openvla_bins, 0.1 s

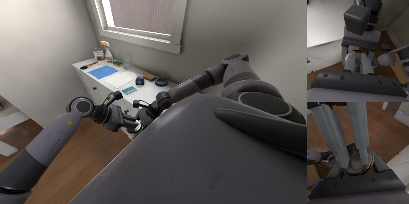R -91 138 492, -65 69 30, -35 -63 69, 75. L -87 92 451, 65 36 67, 35 64 -69, 20. Camera 1290, 0 -73 -68

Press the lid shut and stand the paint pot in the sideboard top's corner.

128 128 128 128 128 128 165 127 128 129 128 128 128 55
